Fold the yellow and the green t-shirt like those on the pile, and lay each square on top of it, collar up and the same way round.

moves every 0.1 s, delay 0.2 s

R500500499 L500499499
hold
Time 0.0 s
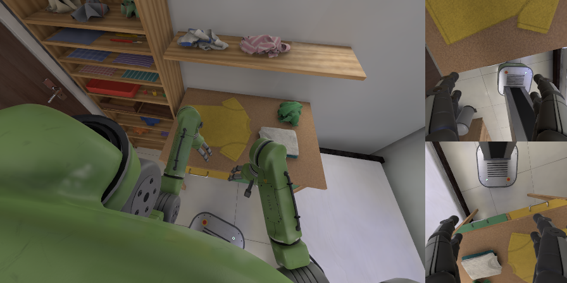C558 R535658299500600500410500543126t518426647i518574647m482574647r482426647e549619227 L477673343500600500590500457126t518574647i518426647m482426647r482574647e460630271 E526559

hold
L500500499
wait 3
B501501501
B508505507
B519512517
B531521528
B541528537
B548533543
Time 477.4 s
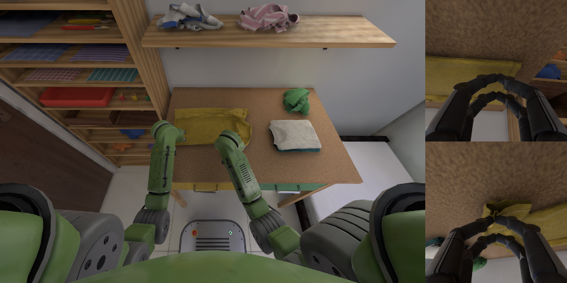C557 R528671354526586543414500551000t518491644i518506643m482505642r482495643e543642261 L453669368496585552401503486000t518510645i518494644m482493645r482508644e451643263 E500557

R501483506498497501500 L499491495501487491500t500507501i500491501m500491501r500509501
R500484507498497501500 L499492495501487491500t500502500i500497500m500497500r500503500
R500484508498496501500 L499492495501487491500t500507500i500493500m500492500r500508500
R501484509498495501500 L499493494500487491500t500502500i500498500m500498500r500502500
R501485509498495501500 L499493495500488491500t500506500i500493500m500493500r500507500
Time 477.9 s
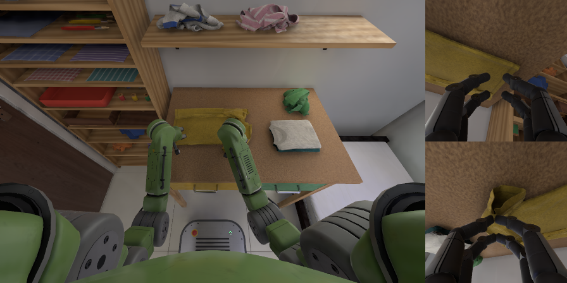C557 R529662358522588541411500546000t518491644i518505643m482505642r482495643e541639268 L452665365497585553409519463023t518519647i518481647m482481647r482519646e450642261 E500557

R501485510498495501500 L499494495501488492500t500502500i500497500m500498500r500502500
R501486510498495501500 L499494496501487492500t500507500i500493500m500493500r500507500
R501487511498494501500 L499494495501487491500t500502500i500498500m500498500r500502500
R501488512498494501500 L499494496501487491500t500505500i500495500m500494500r500506500
R501488513499494501500 L499495496501487491500t500502500i500498500m500498500r500502500
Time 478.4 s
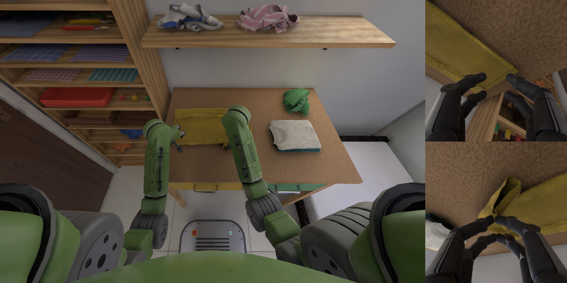C557 R529655363516590540407500538000t518491644i518505643m482505642r482495643e540635275 L452661363498585553424533444038t518527647i518473647m482473647r482527647e450642260 E500557

R501489513499493501500 L500496496501487491500t500504500i500496500m500496500r500504500
R500490513498493501500 L500496496501488491500t500502500m500498500r500502500
R500491513498493501500 L500496497501488492500t500503500i500496500m500496500r500504500
R501492514498493500500 L499497497501487492500i500498500m500498500r500502500
R501493514498492500500 L500497497501487491500t500503500i500497500m500497500r500503500e500501499
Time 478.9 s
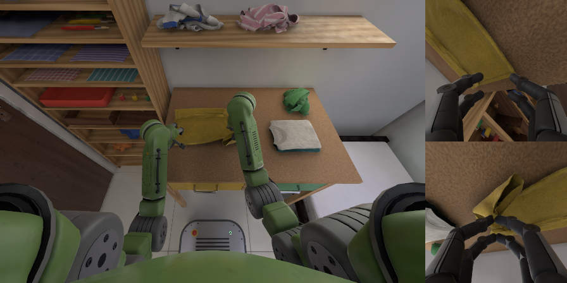C557 R529649371509592538403500525000t518491644i518505643m482505642r482495643e539631284 L451659361499584554448546428047t518532647i518468647m482469647r482532647e450641258 E500557

R501493515499492501500 L500497497501487491500
R501494515499493501500 L500498498501487491500t500503500i500497500m500497500r500503500
R501495515498493500500 L500497498501488491500
R501497515498492500500 L500498498501488491500t500502500i500498500m500497500r500503500
R500498515498492500500 L500499498501487491500t500502500i500497500
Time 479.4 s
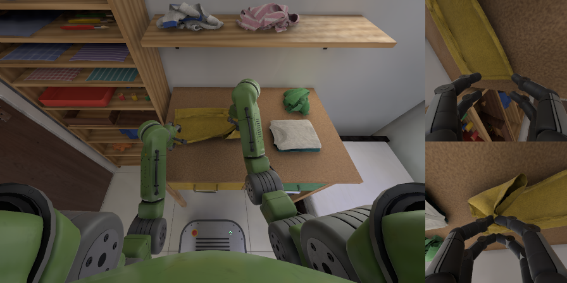C557 R529646379504593536401500513000t518491644i518505643m482505642r482495643e540626292 L451658360500583555472553420054t518535647i518465647m482465647r482535647e450641257 E500557

R500499515499492500500 L500499498501487492500t500502500m500498500r500502500
R501499513499492500500 L500499499501488492500
R501500508 L500499499500493495500m500499500r500501500
hold
hold
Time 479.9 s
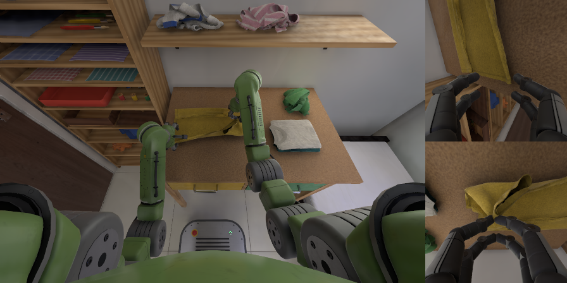C557 R529646387500595532400500498000t518491644i518505643m482505642r482495643e540622299 L451657360500582557499557418059t518538647i518462647m482463647r482537647e450640255 E500557

R500499498
hold
hold
hold
hold
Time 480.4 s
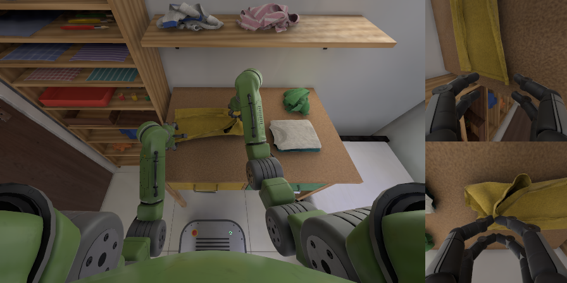C557 R529646387500594533400500498000t518491644i518505643m482505642r482495643e540623299 L451657360500583556499556417060t518538647i518462647m482463647r482537647e450640255 E500557

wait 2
L501500500500499500500t500499500i500501500
L502502505495498499500
L504504510489497499500m500501500r500499500
L504506512487496499500t500495499i500507499m500507499r500493499
L504508511487495499500t500498500i500502500m500502500r500498500
L503510510487495499500t500496499i500505499m500505499r500495499
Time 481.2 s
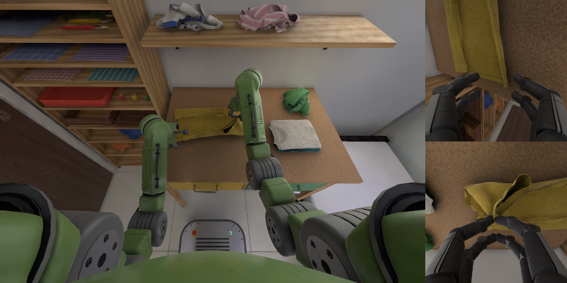C557 R529646387500594533400500498000t518491644i518505643m482505642r482495643e540623299 L452659363499589546504546411056t518536647i518464647m482464647r482536646e450637265 E500557

L503512508487496499500t500501500i500499500m500499500r500501500
L502514507487496499500t500501500
L502515506486496499500t500501501m500499501r500501501
L501517505486496499500
L501518504487497499500
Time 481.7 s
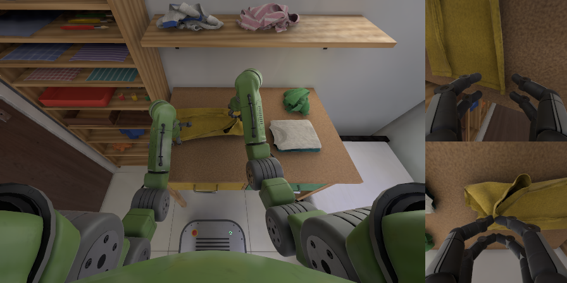C557 R529646387500594533400500498000t518491644i518505643m482505642r482495643e540623299 L453667367498598522512522403053t518535646i518466646m482466646r482534646e451631280 E500557

L500521502487499498500
Re500498501 L500522501488500498500e499495524
L500516500492500499500
L500506499
L500500499
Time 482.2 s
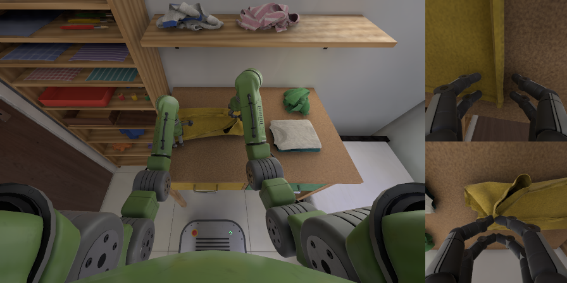C557 R529646387500595533400500498000t518491644i518505643m482505642r482495643e540622298 L454677368500600500514500401053t518534647i518466646m482466647r482534647e451627291 E500557

hold
hold
Lt500497500i500502501m500503500r500497500
Lt500496499i500504500m500505499r500496499
Lt500491498i500513498m500513497r500487497
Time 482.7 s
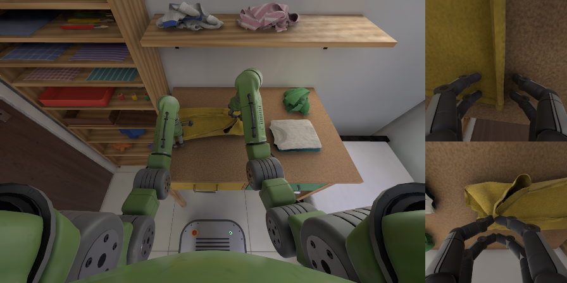C557 R529646387500594533400500498000t518491644i518505643m482505642r482495643e540622299 L453678368500600500515500401052t518534647i518466647m482467647r482533647e451627292 E500557

Lt500498500i500502500m500502500r500498500
L500499499t500499501i500501501m500500501r500500501
L500499500t500499500i500502500m500501500r500499500
Lt500493499i500510498m500510498r500491498
Lt500496500i500503500m500503500r500497500
